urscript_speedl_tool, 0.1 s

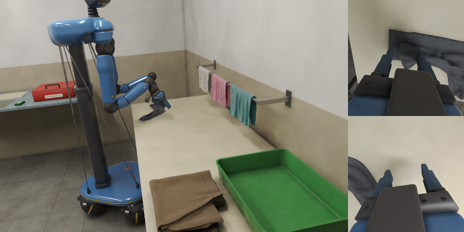R -101 608 1779, 49 87 11, 52 -19 -83, 70. L -214 666 2085, 0 100 0, 30 0 -95, 59. Base. Camera 702, -3 36 93, 100 7 0

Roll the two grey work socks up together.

speedl(in_tool([0.010, 0.013, 0.008, -0.04, 0.08, 0.04]), a=5) # right
rq_move(66) # right
speedl(in_tool([-0.004, -0.001, 0.033, 0.00, 0.00, 0.00]), a=5) # left
rq_move(95) # left
set_base([0.000, 0.000, 0.00])
